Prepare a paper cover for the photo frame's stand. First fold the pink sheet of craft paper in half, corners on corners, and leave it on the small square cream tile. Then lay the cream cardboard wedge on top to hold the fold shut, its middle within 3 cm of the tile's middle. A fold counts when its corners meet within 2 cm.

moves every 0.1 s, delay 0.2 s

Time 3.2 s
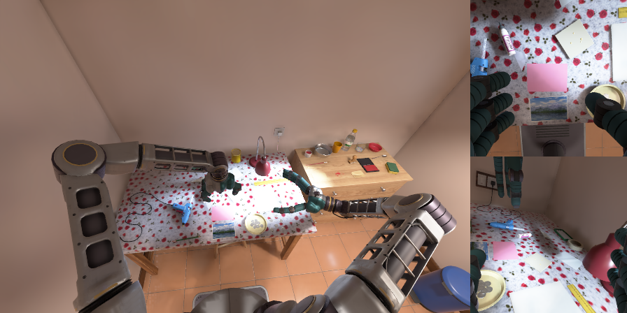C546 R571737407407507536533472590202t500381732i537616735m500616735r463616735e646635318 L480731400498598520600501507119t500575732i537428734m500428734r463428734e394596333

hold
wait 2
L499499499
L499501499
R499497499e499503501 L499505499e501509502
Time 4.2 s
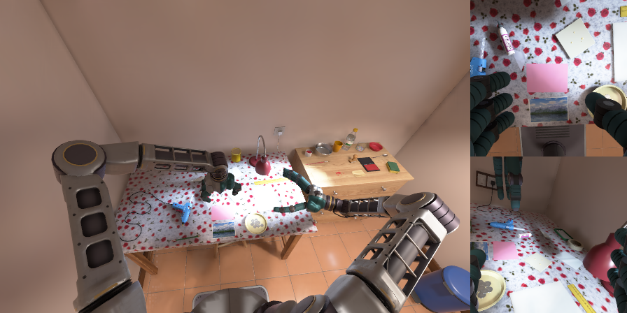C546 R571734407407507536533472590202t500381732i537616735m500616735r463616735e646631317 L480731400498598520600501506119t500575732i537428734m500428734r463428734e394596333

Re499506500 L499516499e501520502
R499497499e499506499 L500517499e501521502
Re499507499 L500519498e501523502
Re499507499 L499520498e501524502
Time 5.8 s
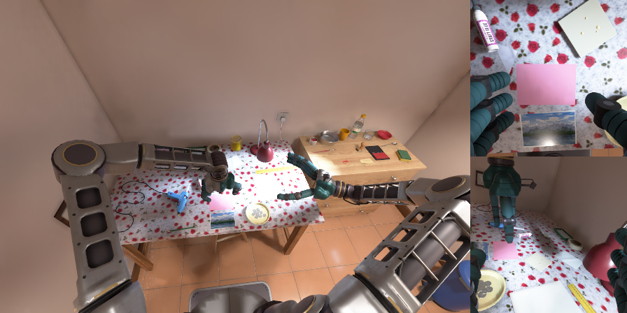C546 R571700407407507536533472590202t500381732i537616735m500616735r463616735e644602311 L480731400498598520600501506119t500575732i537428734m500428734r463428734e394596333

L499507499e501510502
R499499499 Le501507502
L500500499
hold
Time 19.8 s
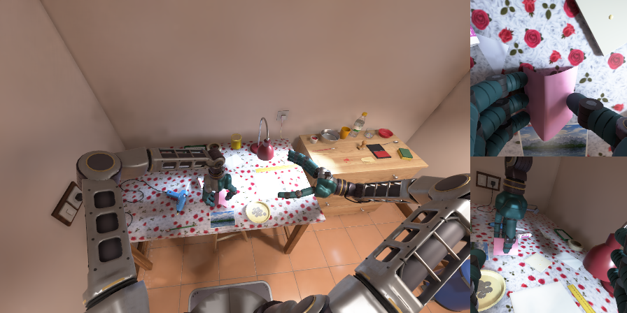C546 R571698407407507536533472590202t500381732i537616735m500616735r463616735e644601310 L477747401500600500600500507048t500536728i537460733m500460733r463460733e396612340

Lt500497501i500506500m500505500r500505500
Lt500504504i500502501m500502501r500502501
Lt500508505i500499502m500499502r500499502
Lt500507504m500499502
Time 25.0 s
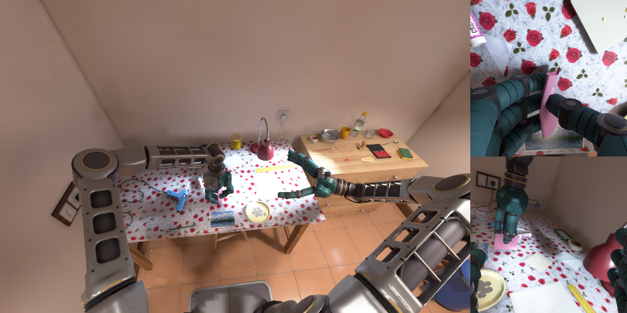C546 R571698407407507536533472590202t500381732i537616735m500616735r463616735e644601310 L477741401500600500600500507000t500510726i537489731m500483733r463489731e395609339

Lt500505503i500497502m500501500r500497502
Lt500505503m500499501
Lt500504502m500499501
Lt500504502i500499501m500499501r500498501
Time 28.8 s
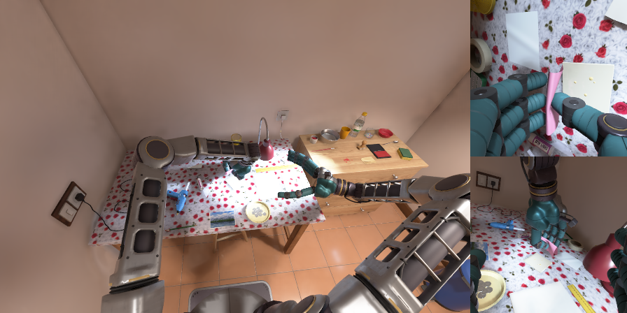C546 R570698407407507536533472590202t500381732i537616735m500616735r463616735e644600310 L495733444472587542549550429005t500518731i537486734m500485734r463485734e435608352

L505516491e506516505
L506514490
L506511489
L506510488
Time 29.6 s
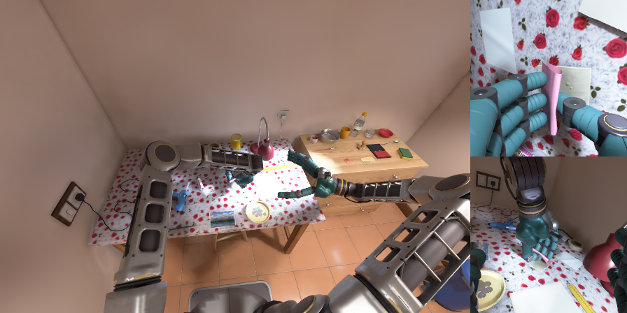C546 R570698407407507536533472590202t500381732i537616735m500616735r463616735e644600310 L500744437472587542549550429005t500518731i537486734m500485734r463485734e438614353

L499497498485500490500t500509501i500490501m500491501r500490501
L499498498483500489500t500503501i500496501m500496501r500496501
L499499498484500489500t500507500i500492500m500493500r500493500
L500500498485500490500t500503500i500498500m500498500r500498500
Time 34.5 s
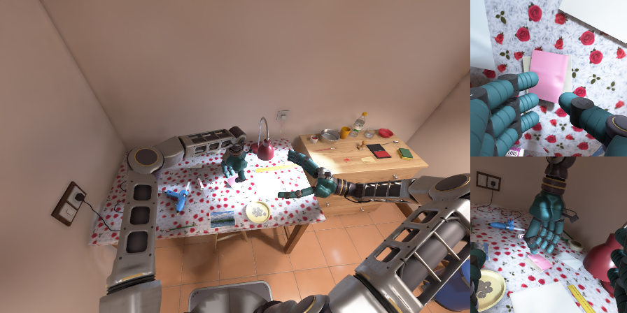C546 R570698407407507536533472590202t500381732i537616735m500616735r463616735e644601310 L496733433495599509556511418038t500534732i537468735m500468735r463468735e422613350

hold
hold
hold
L500498499t500501500i500499500m500499500r500499500
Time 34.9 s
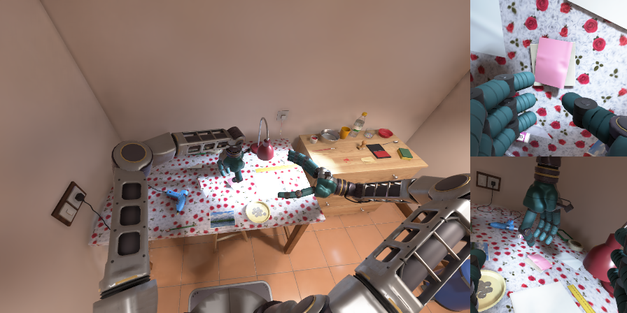C546 R571698407407507536533472590202t500381732i537616735m500616735r463616735e644601310 L493729431493599513556515418042t500536732i537466735m500466735r463467735e419610349

Lt500512504i500481504m500488503r500481504
Lt500538508i500446505m500461507r500448507
Lt500560505i500402491m500442504r500406493
Lt500569497i500396472m500432496r500403477
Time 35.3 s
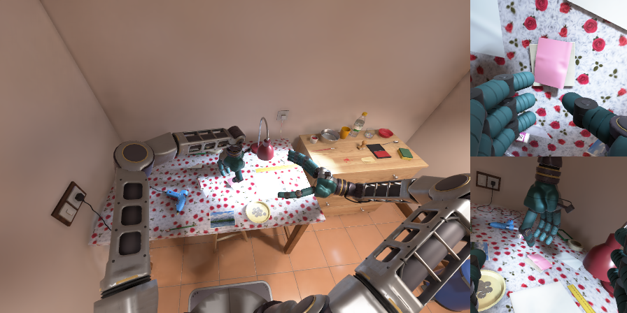C546 R570698407407507536533472590202t500381732i537616735m500616735r463616735e644600310 L493729431492599512556514418054t500542734i537456738m500460737r463457737e420610349

Lt500548494i500425467m500452493r500433475
Lt500527494i500465477r500468483
Lt500513496i500486488r500481486
Lt500510497i500494495r500486488
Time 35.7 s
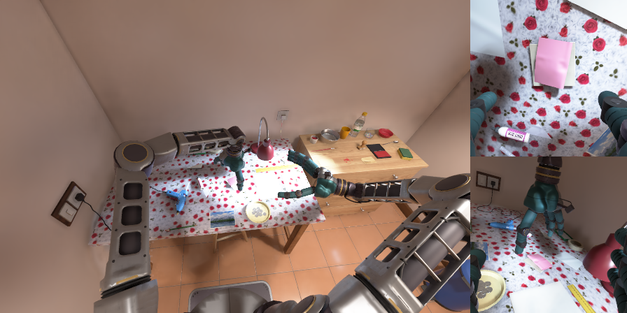C546 R570698407407507536533472590202t500381732i537616735m500616735r463616735e644600310 L493729431492599512556515418194t500610735i537345714m500388736r463353720e420610349

hold
Lt500502499m500499500
L496498501t500491500m500505500
L488496506502501500500t500487500m500511500r500499500
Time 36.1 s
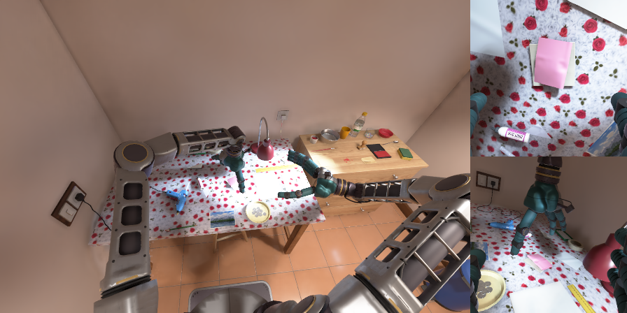C546 R570698407407507536533472590202t500381732i537616735m500616735r463616735e644600310 L493729431492599512556514418202t500621732i537336706m500384735r463337707e420610349

L479494511505501499500t500489500m500511500
L471491515507502499500t500491499m500510499
L466491518508502499500t500493500m500511500
L465490520508503499500t500494500m500511500
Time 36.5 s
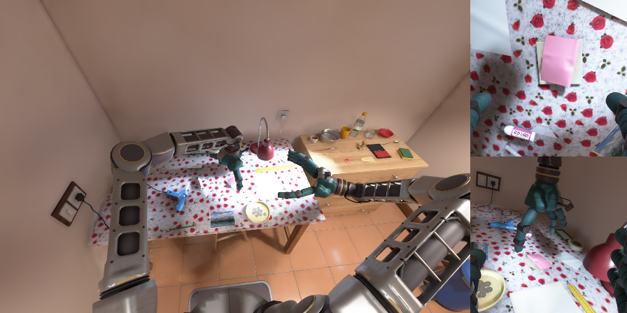C546 R570698407407507536533472590202t500381732i537616735m500616735r463616735e644600310 L487728434493598516555518418185t500608732i537336706m500395735r463335706e414608346

L464492520508503499500t500494500m500512500
L464492520508502499500t500493500m500511500e475501490
L464495520507502499500t500492500m500511500
L464498521504502500500t500492500m500512500
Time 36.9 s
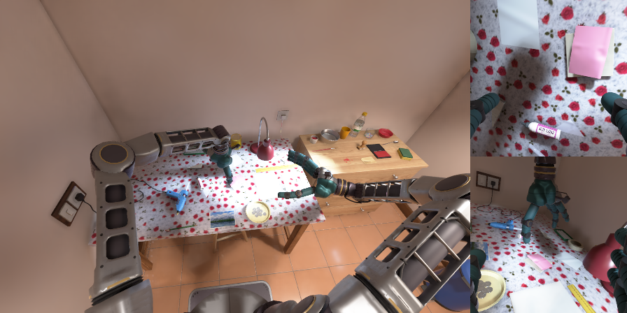C546 R571698407407507536533472590202t500381732i537616735m500616735r463616735e644601310 L473724443494596528551527418163t500600732i537336706m500409735r463336706e403605342

L465501522501502501500t500492500m500512500
L466505522498502501500t500492499m500512500
R500498499 L465507522498502501500t500491499m500512500
L465508521498501501500t500491500m500512500
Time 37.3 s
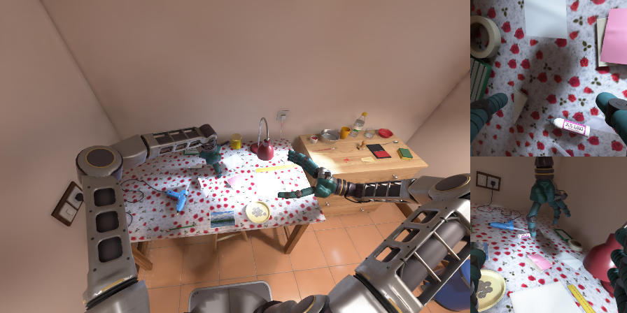C546 R571698407407507536533472590202t500381732i537616735m500616735r463616735e644601310 L459725453495595531548529417140t500591732i537336706m500423735r463336707e399609340

L466508520499501502500t500490500m500512500
L468507519499501502500t500490500m500512500
L471506517499501502500t500489500m500512500
L476505515500501502500t500490500m500512499
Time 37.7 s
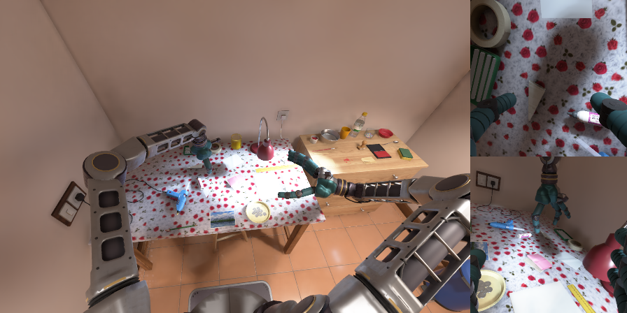C546 R571698407407507536533472590202t500381732i537616735m500616735r463616735e644600310 L444729461495596526545525414115t500581732i537336706m500438735r463336707e399617343

R499498499 L483505511500501502500t500490500m500512492
L490508506500500501500t500489500m500512485
L495510503500499501500t500488500m500512479
L496511502499499501500t500488500m500504490
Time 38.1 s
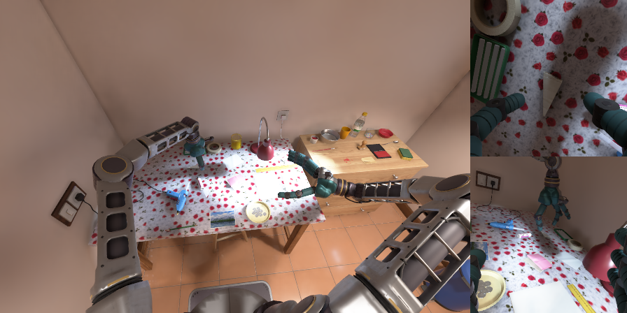C546 R571698407407507536533472590202t500381732i537616735m500616735r463616735e644600310 L435732467495597523543523412088t500569732i537336706m500454730r463336707e402623345

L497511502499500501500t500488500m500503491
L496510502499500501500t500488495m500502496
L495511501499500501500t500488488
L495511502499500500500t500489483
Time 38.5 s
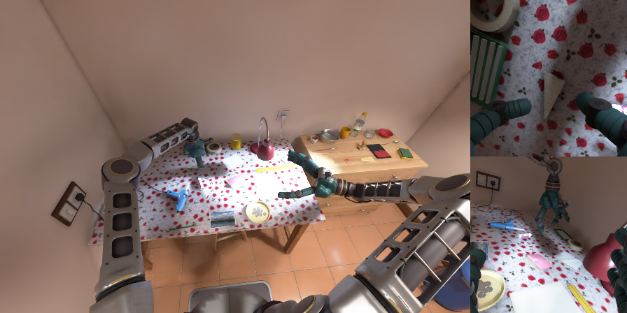C546 R571698407407507536533472590202t500381732i537616735m500616735r463616735e644600310 L434737468495598520543521412065t500556732i537336706m500462713r463336707e405628347

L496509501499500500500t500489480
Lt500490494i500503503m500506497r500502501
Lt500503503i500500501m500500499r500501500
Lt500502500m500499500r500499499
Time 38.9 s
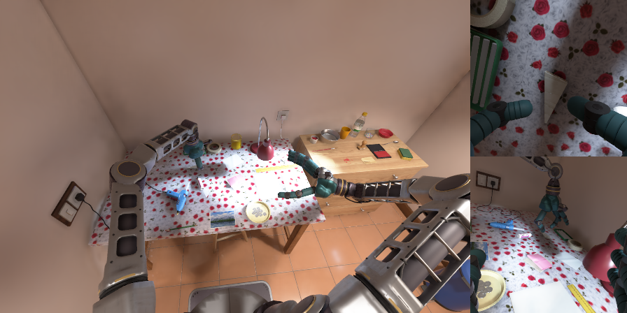C546 R571698407407507536533472590202t500381732i537616735m500616735r463616735e644600310 L432742469495598518543518412047t500540713i537336706m500464711r463336707e408632348

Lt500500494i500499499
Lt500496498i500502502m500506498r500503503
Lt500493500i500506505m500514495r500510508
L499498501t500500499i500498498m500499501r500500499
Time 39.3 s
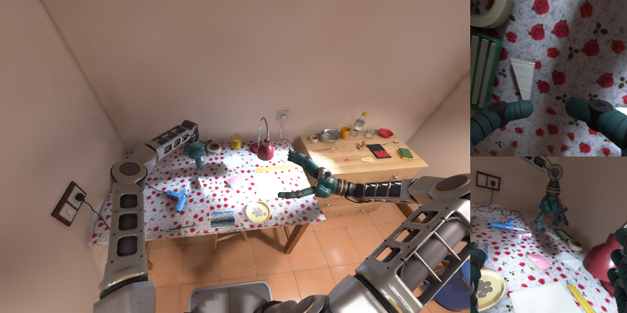C546 R571698407407507536533472590202t500381732i537616735m500616735r463616735e644601310 L432742469494598518543519412046t500539710i537337708m500465710r463335706e407631348

L497499508500503500500i500496496r500496497
L494501516501507500500t500503497i500494494
L493502521501510501500i500494494m500496501
L491503522502510502500i500494494
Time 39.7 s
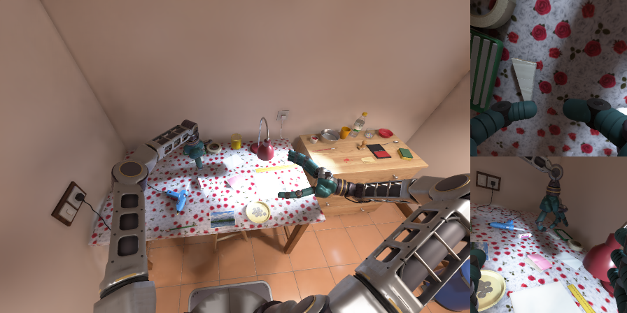C546 R571698407407507536533472590202t500381732i537616735m500616735r463616735e644600310 L432742472495598518540519410042t500537709i537341711m500467710r463336707e411634350

L493502520502508502500i500496496
L494501516502506502500
L497500508
Li500496496
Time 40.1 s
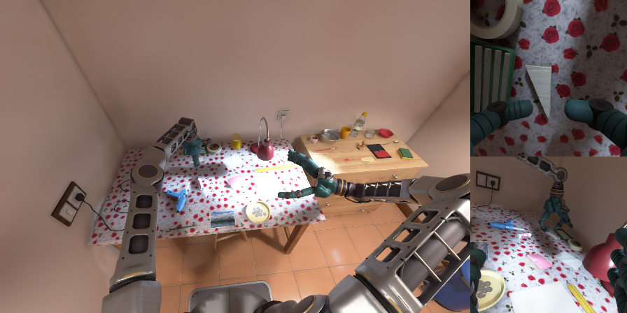C546 R571698407407507536533472590202t500381732i537616735m500616735r463616735e644600310 L429744481498598519527519406046t500538708i537342712m500464711r463335706e425643354

L498498500i500496496
L499497499502500501500i500496496
Li500495496
hold
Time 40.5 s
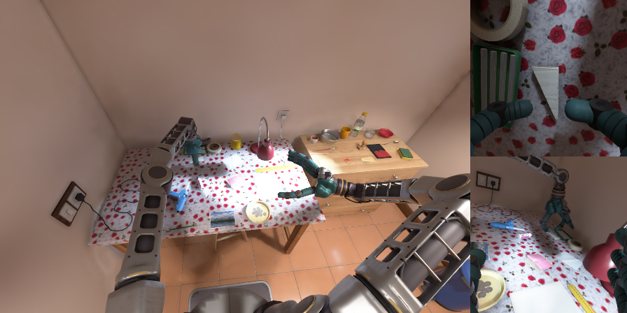C546 R571698407407507536533472590202t500381732i537616735m500616735r463616735e644600310 L428744483497598520526520405046t500538708i537346715m500464711r463336706e426643354

hold
Re499504502 L499502497i500494494e509510502
R498497499e498505501 L500506497i500494495e509515502
Re497506499 L500512497i500494495e509519502
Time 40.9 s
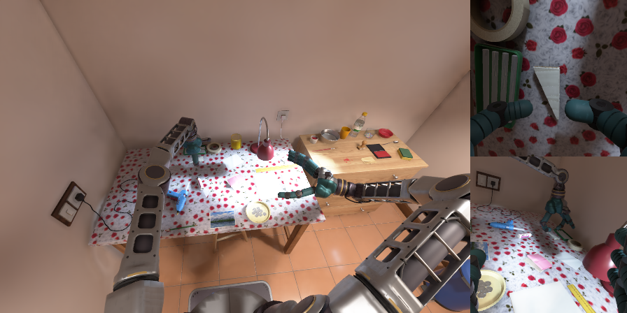C546 R571698407407507536533472590202t500381732i537616735m500616735r463616735e644600310 L428744483496598521525521406046t500538708i537341712m500464711r463336706e424643354

Re497507499 L499514498e508521502
Re497508499 L499513498i500497497e508521502
R500498499e498508500 L499511497e508518501
Re498508501 L500508497e508514501
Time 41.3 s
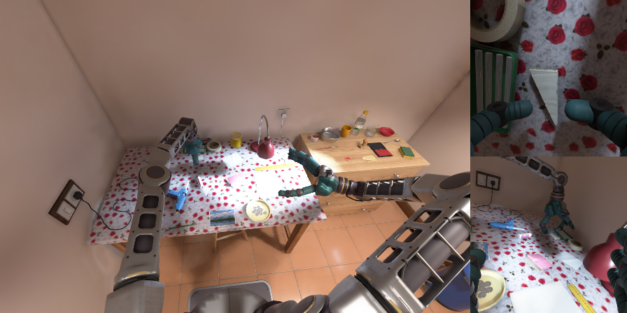C546 R571692407407507536533472590202t500381732i537616735m500616735r463616735e643596308 L428744483496598521525521406046t500538708i537336707m500464711r463336706e425644354

hold
hold
L499497498
hold
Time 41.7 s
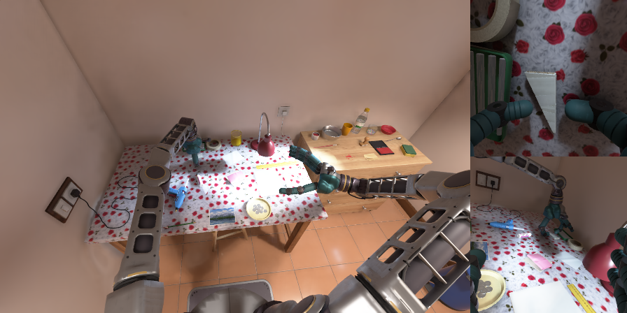C546 R571689407407507536533472590202t500381732i537616735m500616735r463616735e642593307 L428744483496598521525521406046t500538708i537336707m500464711r463336706e424642354

hold
hold
L499500498
L499502498
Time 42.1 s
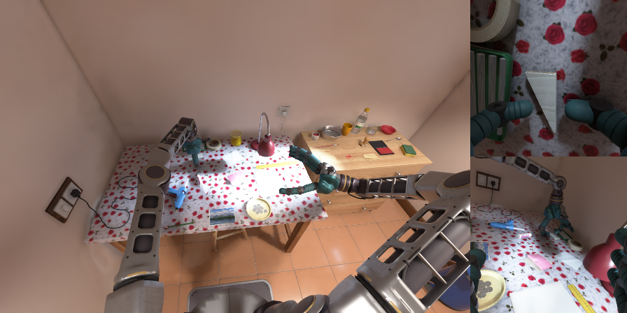C546 R571689407407507536533472590202t500381732i537616735m500616735r463616735e642593308 L428744483496598521525521406046t500538708i537336707m500464711r463336706e424643354

L500502497
L500500497
hold
hold
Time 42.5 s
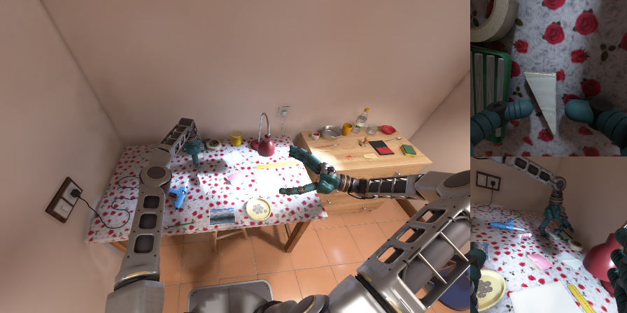C546 R571689407407507536533472590202t500381732i537616735m500616735r463616735e642593308 L428745483496598521525521406046t500538708i537336707m500464711r463336706e425643354

R499498499
Lt500501501
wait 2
L499500498t500500501m500501499
L499501498t500498500i500504503m500504499r500503502
L499502498i500510508m500504499r500507506
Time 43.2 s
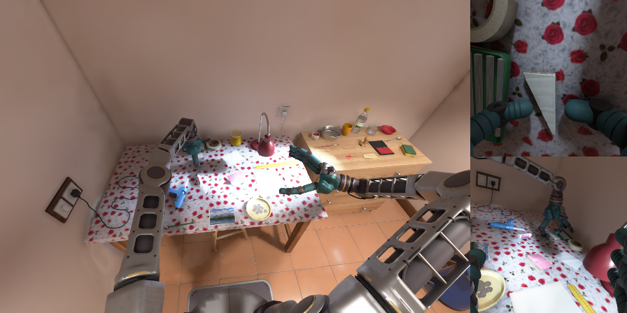C546 R571689407407507536533472590202t500381732i537616735m500616735r463616735e642593308 L428745483496598521525521406045t500538708i537336707m500464711r463336706e425644354

Li500510508m500503499r500510508
L499502499t500498499i500510508m500502499r500510508
Lt500498500i500510507r500510508
Lt500498500i500511507m500502500r500510507
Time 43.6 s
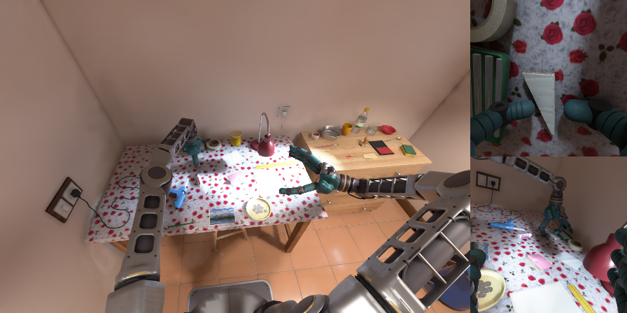C546 R571689407407507536533472590202t500381732i537616735m500616735r463616735e642594308 L428745482497598520526520405040t500536707i537345714m500468710r463344713e426644354

Li500510507m500501500r500509506
Lt500498500m500501500
Lt500498500i500504503m500501500r500506504
Lt500498500i500503502r500505503
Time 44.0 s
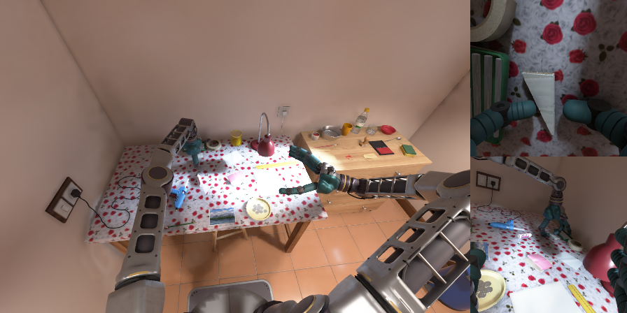C546 R571689407407507536533472590202t500381732i537616735m500616735r463616735e642594308 L428746482497598520526520405038t500535707i537357722m500470709r463355721e426644354

Lt500498500m500502500
Li500502501
Lt500498500r500501501
Lt500498500m500501500
